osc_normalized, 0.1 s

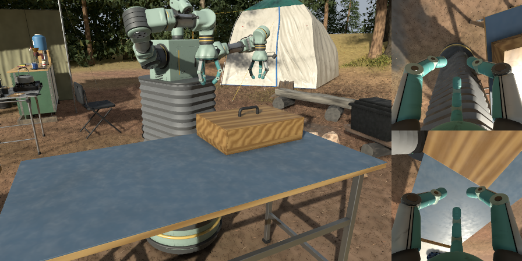R 398 -175 289, 2 1 -100, 94 -35 1, 41, tips 0 -29 146, 25 14 147, -25 14 147. L 304 385 243, 0 -1 -100, 99 -14 0, 42, tips 0 29 147, 25 -14 147, -26 -15 147. Base. Camera 1194 -1056 462, -67 67 -32, 72 70 -2

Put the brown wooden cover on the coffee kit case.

done
